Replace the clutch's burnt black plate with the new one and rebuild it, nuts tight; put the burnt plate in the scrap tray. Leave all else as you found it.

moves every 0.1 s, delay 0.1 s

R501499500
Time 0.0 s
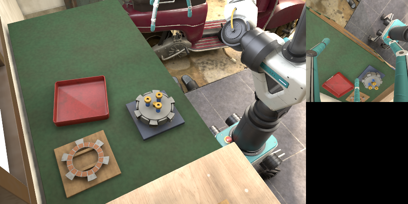C555 R515641452500600500551500414175t500404700i583548700m417548700e585587505

B500500506
B500500521
B500500538
B500500550
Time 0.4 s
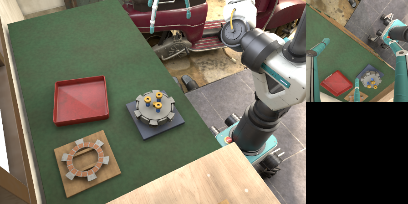C555 R512641445500600500556500417175t500404700i583548700m417548700e579587502

R502498498 B500500554
B500500547
B500500532
B500500514
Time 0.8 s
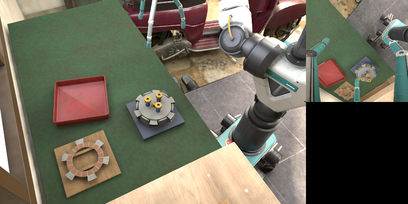C555 R507641427500600500567500426175t500404700i583548700m417548700e566587493

hold
hold
hold
hold
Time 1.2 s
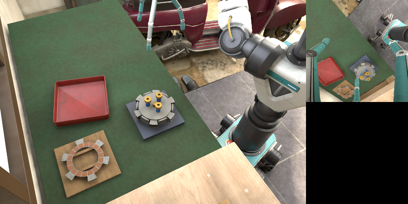C555 R507641427500600500567500426175t500404700i583548700m417548700e565587493

hold
R502499488t500503500i497499500m503499500e485503499
R502499475t500509500i492496500m508496500e474502495
R502501455t500512500i490494500m510494500e467491483
R502502441t500511500i491494500m509494500e460485473
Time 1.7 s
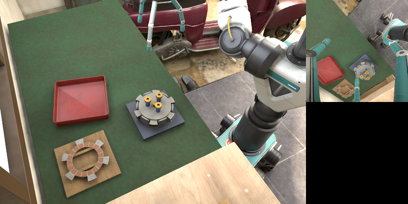C555 R507641422500600500567500426166t500410700i577545700m423545700e559586490

R504504432t500511500i491494500m509494500e456481465
R504506429t500511500i490495500m509495500e453483461
R503508429t500511500i490495500m509495500e453485457
R503509431t500511500i490495500m510495500e452491456
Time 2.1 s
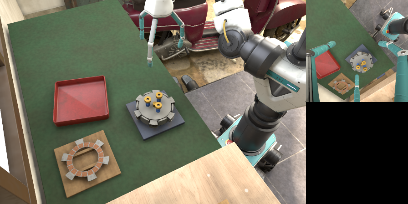C555 R507643399500600501567501426137t500425700i565538700m435538700e544578477

R503509441t500511500i491494500m510495500e457497462
R503507455t500511500i491494500m510494500e465502471
R503504474t500511500i490494500m510494500e477504484
Rt500511500i490494500m510494500
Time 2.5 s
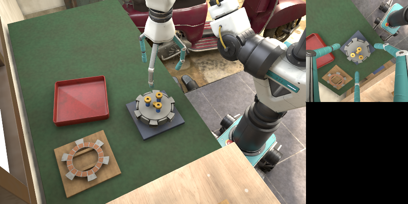C555 R507646380500600501567501426109t500440700i553531700m447531700e532576465

R501499497t500511500i490494500m510494500
Rt500512500i490494500m510494500
Rt500512500i490494500m510494500
Rt500512500i490494500m510494500
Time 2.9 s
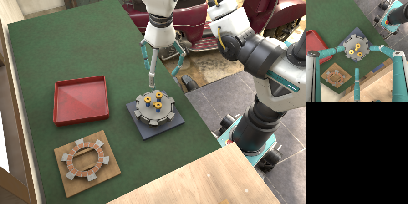C555 R507646378500600500567500426080t500455700i541523700m459523700e531576465

Rt500512500i489494500m510494500
Rt500512500i489494500m511494500
R503497500t500513500i489494500m511494500
Rt500513500i489494500m511494500
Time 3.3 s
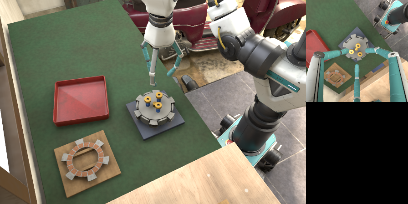C555 R507646378500600500567500426049t500470700i527516700m472516700e531576465

Rt500513500i489494500m511493500
Rt500513500i489494500m511493500
Rt500506500i489494500m511494500
Rt500505500i495497500m505497500
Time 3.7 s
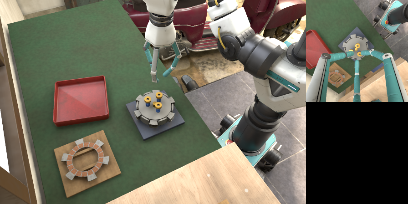C555 R507646378500600500567500426017t500487700i514508700m486508700e532576465

Rt500504499i496498499m504498499
R502502498500493501500t500502500m502499500
R501507495500477500500i499499500
R501514492500461500500
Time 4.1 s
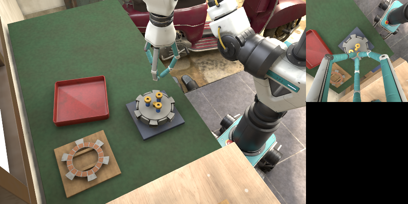C555 R507646378500600500570500429007t500491700i509505699m491505700e530577464

R501519489500449500500
R501521488500443500500
R502521488500441500500
R502521488500440500500e471524492
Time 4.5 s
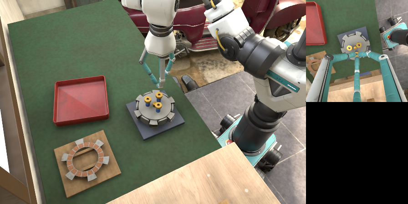C555 R507653375500600500598500481007t500490700i509505700m492505700e521583462

R501522488499440500500
R501521488499441500500
R501520489499445500500
R502515491500455500500
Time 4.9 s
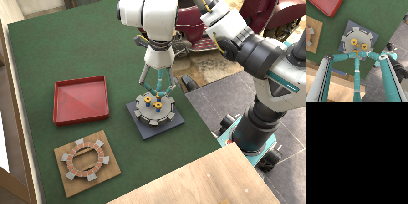C555 R507661370500600500587500549007t500490700i509505700m492505700e513589459

R502509494500473500500
hold
hold
hold
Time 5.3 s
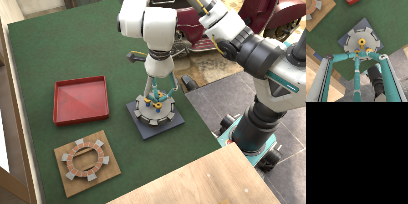C555 R507664368500600500568500574007t500490700i509505700m492505700e511591457

hold
R501500500
R502502500
R503504501
R504505500
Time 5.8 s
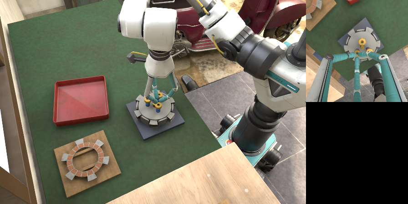C555 R507665368500600500568500574007t500490700i509505700m492505700e511591458

R503505500500499501500
R503505500
R502505500
R502505500
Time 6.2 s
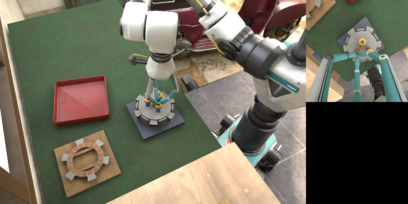C555 R508667369500600500567500574007t500490700i509505700m492505700e511591458

R501505500
R501504500
R501504500
R502503500
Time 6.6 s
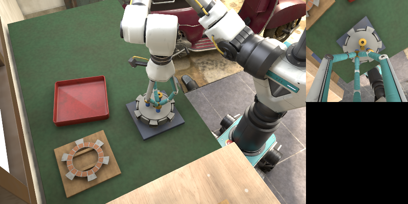C555 R507669369500600500567500574007t500490700i509505700m492505700e510592458

R502503500
R502503500
R501503500
R501499500
